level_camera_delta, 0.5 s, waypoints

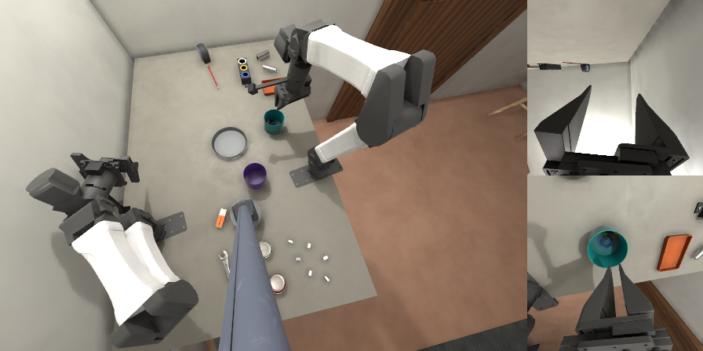R 50 501 461, -4 98 21, -37 -20 91, 14. L -448 512 236, -14 34 93, -97 -26 -6, 75. Camera 619, 0 93 36, 100 0 0

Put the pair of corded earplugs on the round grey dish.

R501518501497498487500 L500500500
